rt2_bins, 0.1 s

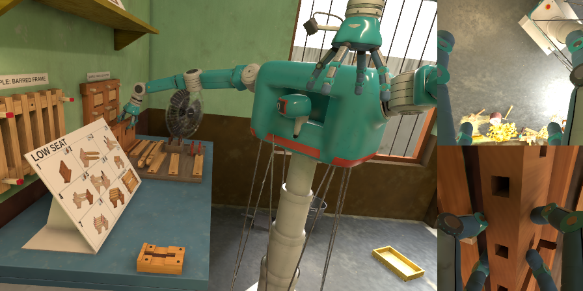R 365 -853 149, 31 -26 -91, -4 96 -29, 49, tips 0 -30 124, 35 0 123, 0 33 123, -29 0 124. L 347 234 483, 0 0 -100, 0 -100 0, 126, tips 0 73 123, 73 0 123, 0 -73 123, -73 0 123. Base. Camera 865 457 505, -64 -70 -31, -76 65 10

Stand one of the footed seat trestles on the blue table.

0 128 128 128 128 128 128 190 128 137 124 117 128 122 128 116 122 140 128 122 128 128 128 128 128 128 0 128 128 128 128 128 128 128 128 128 128 128 128 128 128 128
